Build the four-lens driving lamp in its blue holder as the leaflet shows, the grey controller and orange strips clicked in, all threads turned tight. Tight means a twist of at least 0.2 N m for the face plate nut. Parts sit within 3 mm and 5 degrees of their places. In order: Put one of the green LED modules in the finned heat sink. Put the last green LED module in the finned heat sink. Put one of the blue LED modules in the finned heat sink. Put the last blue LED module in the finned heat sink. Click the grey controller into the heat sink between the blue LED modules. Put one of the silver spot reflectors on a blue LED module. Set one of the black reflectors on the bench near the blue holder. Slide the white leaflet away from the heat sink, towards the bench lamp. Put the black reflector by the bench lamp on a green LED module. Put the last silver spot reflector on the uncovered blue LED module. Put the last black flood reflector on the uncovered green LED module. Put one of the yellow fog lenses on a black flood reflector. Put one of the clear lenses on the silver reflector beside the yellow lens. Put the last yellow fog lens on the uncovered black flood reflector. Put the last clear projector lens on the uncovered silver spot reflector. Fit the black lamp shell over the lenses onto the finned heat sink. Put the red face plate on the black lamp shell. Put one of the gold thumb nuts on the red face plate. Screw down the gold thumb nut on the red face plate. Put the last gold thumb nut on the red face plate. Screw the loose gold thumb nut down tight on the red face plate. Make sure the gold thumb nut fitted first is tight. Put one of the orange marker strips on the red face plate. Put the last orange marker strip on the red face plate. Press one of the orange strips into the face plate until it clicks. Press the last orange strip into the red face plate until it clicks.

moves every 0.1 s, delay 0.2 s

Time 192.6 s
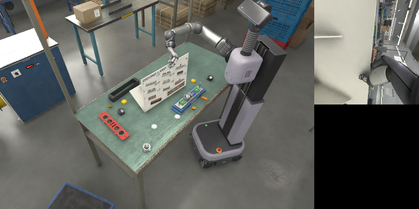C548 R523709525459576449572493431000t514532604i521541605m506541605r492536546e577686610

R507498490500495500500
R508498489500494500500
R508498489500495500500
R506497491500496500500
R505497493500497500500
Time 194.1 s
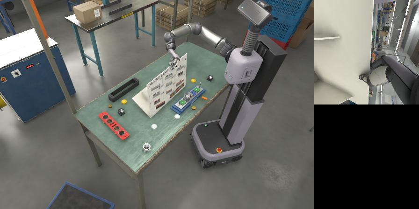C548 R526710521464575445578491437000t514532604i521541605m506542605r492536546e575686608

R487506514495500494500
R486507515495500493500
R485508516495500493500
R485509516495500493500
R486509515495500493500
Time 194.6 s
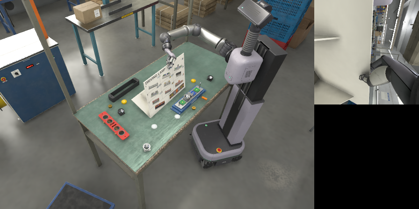C548 R521713527470573439576480438000t513532604i521541605m506541605r492536546e575690608

R486510514495499493500
R486511514495499493500
R486512514495499493500
R487512514495500493500
R488513513495500493500
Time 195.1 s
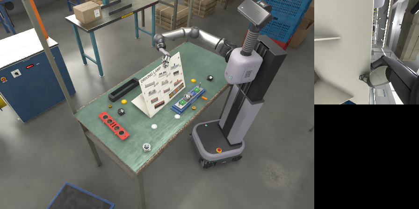C548 R514715534477570432574467441000t512532604i521541605m505541605r492536546e572693606

R488514513495500493500
R489513511495499494500
R491512509496499495500
R494510506498499496500
R497508504499500497500
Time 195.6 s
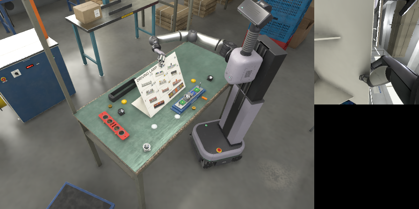C548 R507719540484565426570455444000t512532604i521541605m505541605r492536546e568698600

R500506501
hold
hold
R501501500
R501498500t504527487i493484492m499491495
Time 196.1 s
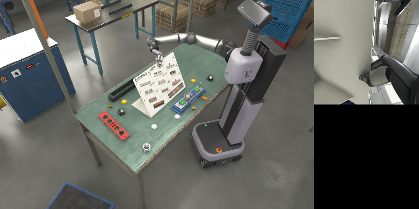C548 R505720542486563424568450446000t512532604i521541605m505541605r492536546e566700597

Rt501510497i498494498m500497499
R501498500t500499500i500501500m501501500
Rt500498500i500502501m502502500
Rt500498499i500503500m501503499
Rt500497499i499503500m500504499
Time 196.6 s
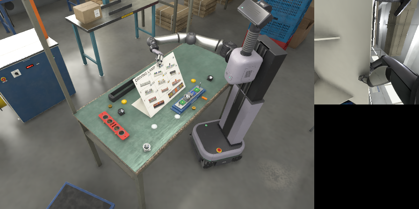C548 R505720542486564424568450446000t513529604i522542606m505542605r492536546e565700596

Rt500489500i499516500m500513500r500499504
Rt500482501i499521500m500518501r500499505
Rt500486501i500515500m500518501r500500506
Rt500493500i499510499r500499505
Rt500499500r500499504
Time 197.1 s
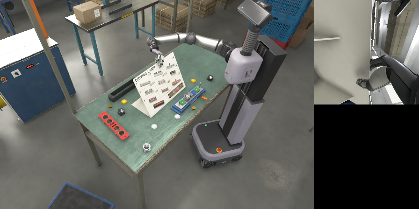C548 R505720542486564424568451446030t513516604i521560606m506558605r492535550e565700596

hold
Ri500501500
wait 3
R502497501
R502494504
R503489511
R504485516
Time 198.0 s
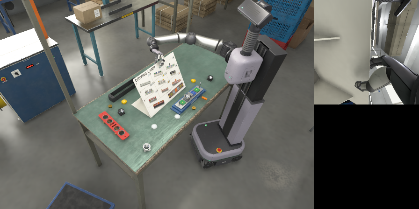C548 R505720542486564424568451446040t513513605i520566605m506566605r492534555e565700596

R505480520
R505477521
R504474518
R504474514
R503479508
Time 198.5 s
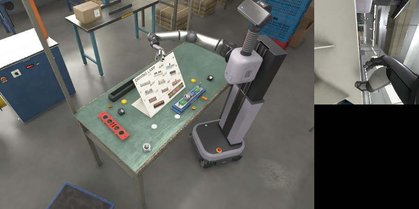C548 R506714549486564424568451446040t513513605i520566605m506566605r492534555e567697599

R502485504
R502492501
hold
hold
hold
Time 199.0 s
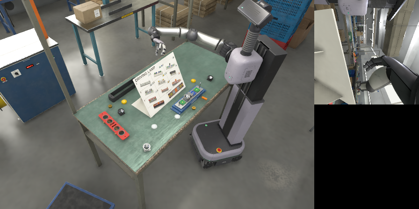C548 R507706553486564425568451446040t513513605i520566605m506566605r492534555e567694599

R503498499502499500500
R505497499504499500500
R509494498509498500500
R512492498514497500500
R515490497518497499500e504486502
R517489497520497499500
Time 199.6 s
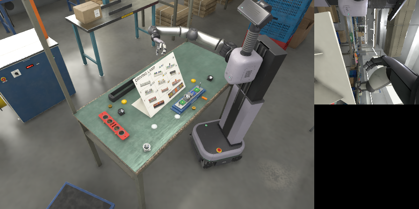C548 R508705554487567427568453444040t513513605i520566605m506566605r492534555e568693600

R518489497521497499500
R518489497522497498500
R518490496522498498500
R518490496522499497500
R518490496522500497500
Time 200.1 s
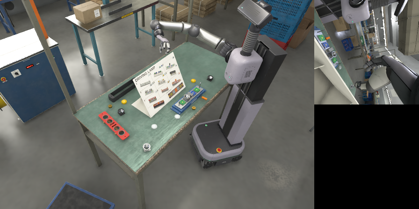C548 R515702553492586449571469436040t513513605i520566605m506566605r492534555e570686600

R519491496522502497500
R522494494522504496500
R526498491520507496500
R531504488517512496500
R534509486513516496500
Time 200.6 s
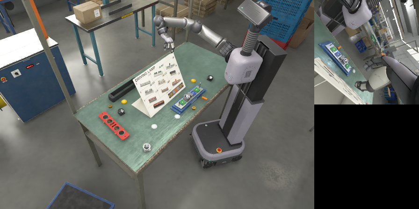C548 R523699553496598480569488428040t513513605i520566605m506566605r492534555e573678599

R535514485509518497500
R533516485505518498500t500496500i500504500m500504500
R526515487502515499500t500491500i500509500m500509500
R519510490500511499500t500491500
R510505494
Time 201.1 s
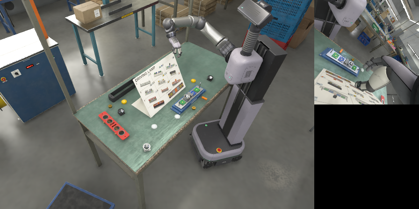C548 R536703548499600500551500414042t513512605i520567605m506567605r492534555e580676608

hold
hold
hold
hold
hold
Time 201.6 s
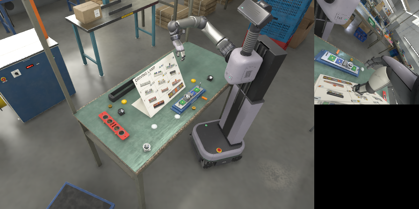C548 R541706546500600500542500409059t513503605i520575605m506575605r492534555e583677612

hold
R500500500
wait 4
B501501499
B503505497
B506510495
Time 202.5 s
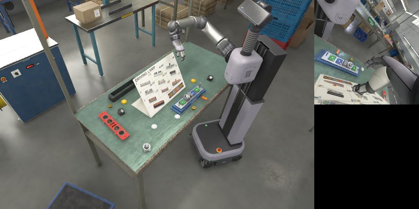C548 R541706546500600500542500409059t513503605i520575605m506575605r492534555e583677612

B509515492
B512520489
B515526485
B519531483
B522535480
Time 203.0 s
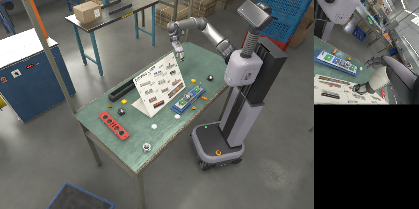C548 R539706541500600500540500408059t513503605i520575605m506575605r492534555e583677607

B524540478
B527544475
B529547473
B532551471
B534554470
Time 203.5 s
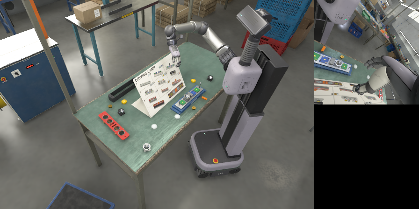C548 R532706528500600500532500405059t513503605i520575605m506575605r492534555e582677591

B536557468
B537559466
B538561465
B539562464
B540564464
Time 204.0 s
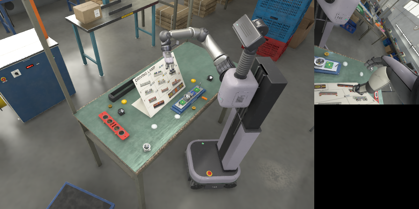C548 R521706510500600500521500402059t513503605i520575605m506575605r492534555e578677567

B541565463
B542565463
B541564463
B541564464
B540563464
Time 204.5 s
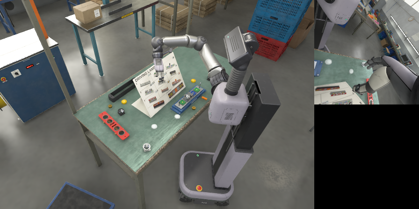C548 R506706490500600500508500400059t513503605i520575605m506575605r492534555e570677540

B539562465
B537560466
R500499499 B536557467
B534554469
B532552471
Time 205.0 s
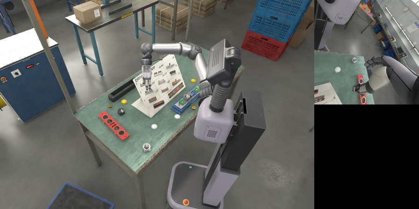C548 R488706474500600500495500400059t513503605i520575605m506575605r492534555e558677515

B530549473
B528545474
B525540477
B523536479
B520532482
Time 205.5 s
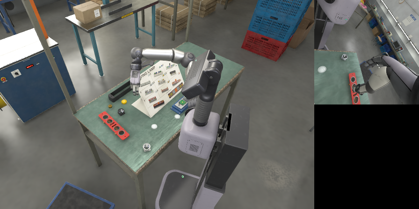C548 R473706462500600500485500401059t513503605i520575605m506575605r492534555e546677495

B516527485
B513522488
R502499499 B510517490
B507512493
B504506497
